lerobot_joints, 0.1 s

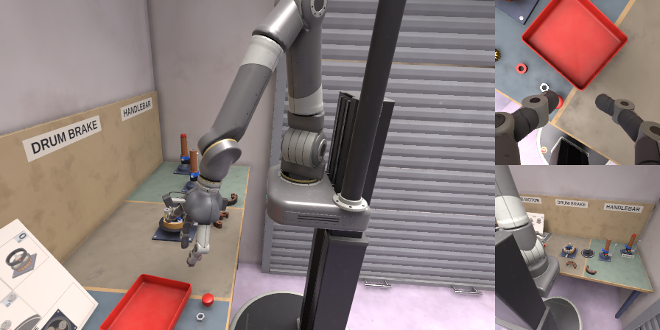R joints -60 9 -15 142 -14 14 110, 360 272 170, 26 15 -95, 52 -85 1, 45, tips 0 -35 176, 30 125 157, 0 33 178, -30 124 157. Torso joints 799. Base. Camera 178 810 636, 7 -92 -38, -100 -9 4
{"j1.pos": -59.9, "j2.pos": 9.5, "j3.pos": -15.1, "j4.pos": 142.2, "j5.pos": -13.8, "j6.pos": 13.6, "j7.pos": 110.0, "grip.pos": 29, "thumb_x.pos": 0.0, "thumb_y.pos": -35.2, "thumb_z.pos": 176.0, "index_x.pos": 30.3, "index_y.pos": 124.6, "index_z.pos": 156.9, "middle_x.pos": 0.0, "middle_y.pos": 32.7, "middle_z.pos": 178.3, "ring_x.pos": -30.3, "ring_y.pos": 124.4, "ring_z.pos": 156.9, "t1.pos": 798.7, "forward.pos": 0.0, "left.pos": 0.0, "turn_left.pos": 0.0}

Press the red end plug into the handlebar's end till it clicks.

{"j1.pos": -71.4, "j2.pos": 11.7, "j3.pos": -22.7, "j4.pos": 143.2, "j5.pos": -19.0, "j6.pos": 9.8, "j7.pos": 124.4, "grip.pos": 29, "thumb_x.pos": 0.0, "thumb_y.pos": -35.3, "thumb_z.pos": 175.9, "index_x.pos": 30.3, "index_y.pos": 124.1, "index_z.pos": 157.4, "middle_x.pos": 0.0, "middle_y.pos": 32.8, "middle_z.pos": 178.2, "ring_x.pos": -30.3, "ring_y.pos": 125.4, "ring_z.pos": 157.2, "t1.pos": 798.7, "forward.pos": 0.0, "left.pos": 0.0, "turn_left.pos": 0.0}
